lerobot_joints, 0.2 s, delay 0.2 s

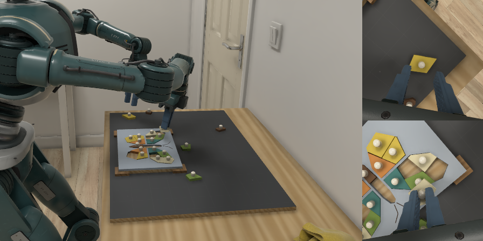R joints 81 3 -92 75 -85 83 -81, 422 77 77, -20 11 -97, 47 88 0, 11. L joints 72 78 -86 122 -89 84 -105, 316 308 77, -18 -11 -98, -52 86 0, 36. Torso joints 384. Base. Camera 281 -1110 571, 15 92 -37, 99 -14 4
{"right_j1.pos": 80.7, "right_j2.pos": 2.8, "right_j3.pos": -92.3, "right_j4.pos": 74.9, "right_j5.pos": -85.2, "right_j6.pos": 82.8, "right_j7.pos": -80.7, "right_grip.pos": 10, "left_j1.pos": 71.5, "left_j2.pos": 77.5, "left_j3.pos": -85.6, "left_j4.pos": 122.3, "left_j5.pos": -88.8, "left_j6.pos": 83.8, "left_j7.pos": -104.9, "left_grip.pos": 33, "t1.pos": 384.2, "forward.pos": 0.0, "left.pos": 0.0, "turn_left.pos": 0.0}

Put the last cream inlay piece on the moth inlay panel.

{"right_j1.pos": 80.1, "right_j2.pos": -5.6, "right_j3.pos": -93.0, "right_j4.pos": 67.4, "right_j5.pos": -85.8, "right_j6.pos": 83.5, "right_j7.pos": -87.8, "right_grip.pos": 0, "left_j1.pos": 71.6, "left_j2.pos": 77.4, "left_j3.pos": -85.7, "left_j4.pos": 122.3, "left_j5.pos": -88.9, "left_j6.pos": 83.8, "left_j7.pos": -104.9, "left_grip.pos": 33, "t1.pos": 384.2, "forward.pos": 0.2, "left.pos": -0.1, "turn_left.pos": 0.0}
